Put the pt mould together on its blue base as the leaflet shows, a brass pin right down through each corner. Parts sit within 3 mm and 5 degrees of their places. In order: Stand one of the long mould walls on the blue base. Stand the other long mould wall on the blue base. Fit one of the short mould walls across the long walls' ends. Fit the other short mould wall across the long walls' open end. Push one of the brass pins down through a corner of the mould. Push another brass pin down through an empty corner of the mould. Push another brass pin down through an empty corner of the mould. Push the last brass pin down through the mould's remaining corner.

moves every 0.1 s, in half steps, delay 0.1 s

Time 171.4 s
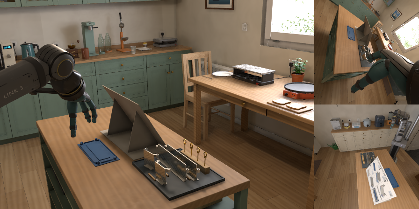C519 R449580447500600500525500597081t513490603i518589604m503590605e397560368

B499507496
hold
hold
hold
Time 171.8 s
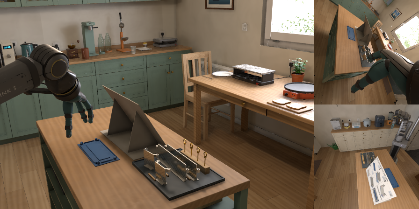C519 R448580447500600500526500597081t513490603i518589604m503590605e393560368

B501501499
B503505495
B507512487
B513520478
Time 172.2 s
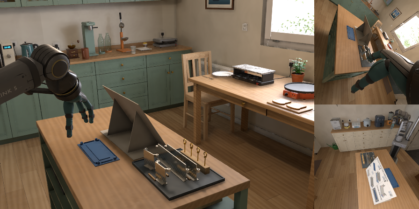C519 R448580448500600500527500596081t513490603i518589604m503590605e393560369

B519527469
B524533461
B528539454
B532545448
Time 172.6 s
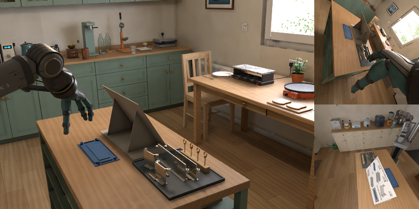C519 R445580453500600500536500593081t513490603i518589604m503590605e384560378

B535550442
B539554437
B541557433
B543558431
